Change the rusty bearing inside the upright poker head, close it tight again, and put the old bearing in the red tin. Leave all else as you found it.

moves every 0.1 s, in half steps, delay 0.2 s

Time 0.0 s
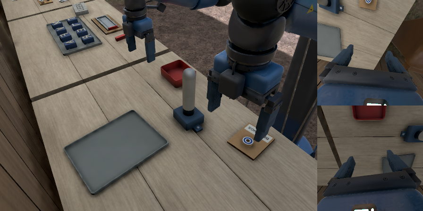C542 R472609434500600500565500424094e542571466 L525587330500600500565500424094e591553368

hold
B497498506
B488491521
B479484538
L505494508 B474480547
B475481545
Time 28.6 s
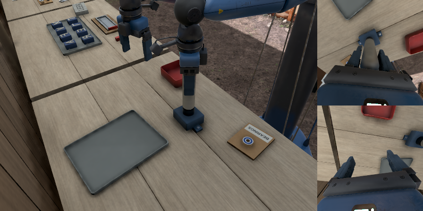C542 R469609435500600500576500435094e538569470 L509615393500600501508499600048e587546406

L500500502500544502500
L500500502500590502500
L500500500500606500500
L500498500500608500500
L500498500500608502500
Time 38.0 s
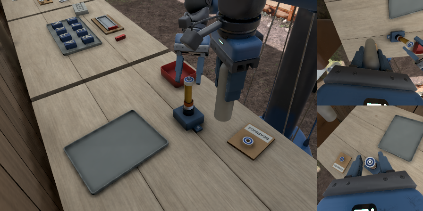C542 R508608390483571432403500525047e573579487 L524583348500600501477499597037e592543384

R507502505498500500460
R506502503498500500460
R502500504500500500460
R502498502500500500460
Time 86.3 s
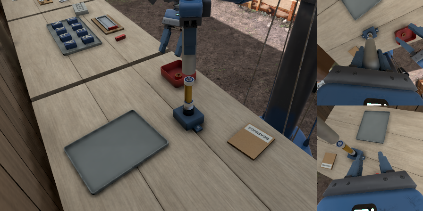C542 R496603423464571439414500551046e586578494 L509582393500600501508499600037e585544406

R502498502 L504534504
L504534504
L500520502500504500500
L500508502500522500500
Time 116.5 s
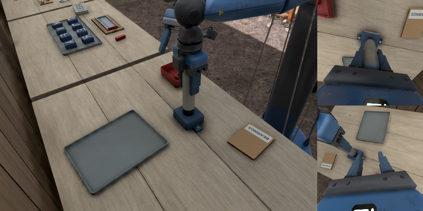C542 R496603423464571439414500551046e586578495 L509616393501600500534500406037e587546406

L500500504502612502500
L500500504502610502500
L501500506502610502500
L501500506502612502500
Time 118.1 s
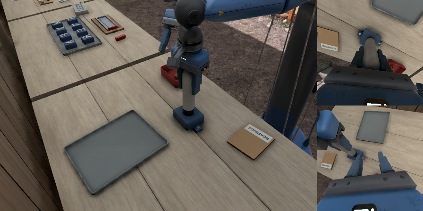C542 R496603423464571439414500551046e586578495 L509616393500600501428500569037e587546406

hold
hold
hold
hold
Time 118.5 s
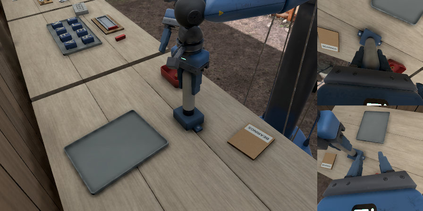C542 R496603423464571439414500551046e586578495 L509616393500600501428500569041e587546406

hold
hold
L500496500500500500532
L500470500
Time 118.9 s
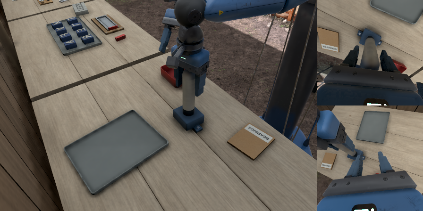C542 R496603423464571439414500551046e586578495 L509616394500600501429500570062e587546406

L502440500
L501416494500496500500
L503404488500490500500
L507412473500480500500
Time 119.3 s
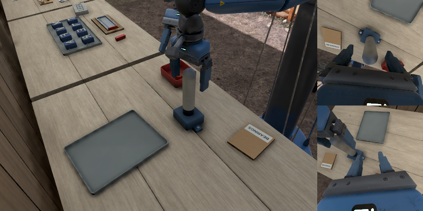C542 R496603423464571439414500551046e586578495 L509607393500600501428500570094e588547407

L512432459500468500500
L513454452502462498500
L513470450502462498500
L513482450500462500500
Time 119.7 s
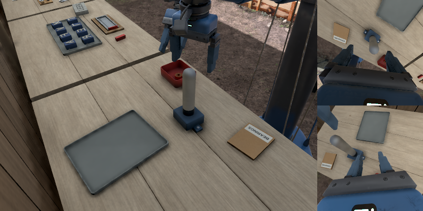C542 R496603423464571439414500551046e586578495 L511589385500600501415499552094e588546402

L513486452498460500500
L515492452500462498500
L513494454500464498500
L510498461500470500500
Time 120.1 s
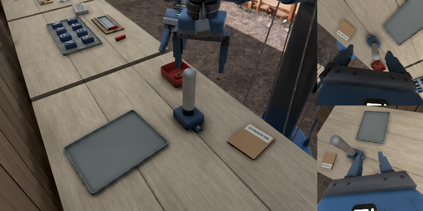C542 R496603423464571439414500551046e586578495 L514586376500600501404500528094e588545398

L507498471500478500500
L505500485500488500500
hold
hold
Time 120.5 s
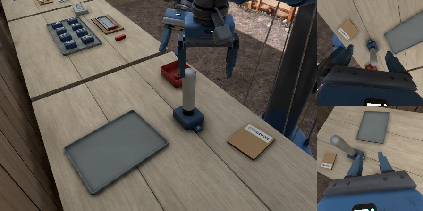C542 R496603423464571439414500551046e586578495 L516585368500600501400500508094e589544394

hold
hold
hold
hold
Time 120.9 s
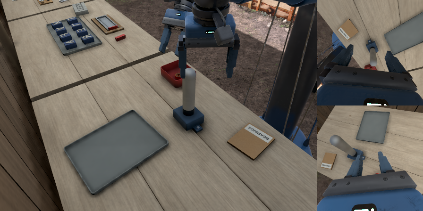C542 R496603423464571439414500551046e586578495 L516586368500600501400500508094e589545394

hold
hold
hold
hold
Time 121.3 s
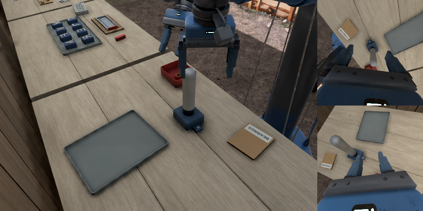C542 R496603423464571439414500551046e586578495 L516586368500600501400500508094e589545394

hold
hold
hold
hold
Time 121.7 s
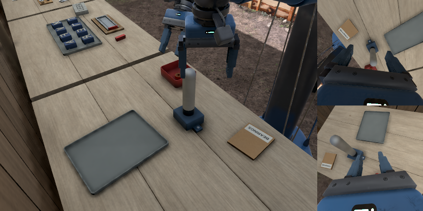C542 R496603423464571439414500551046e586578495 L516586368500600501400500508094e589545394

done
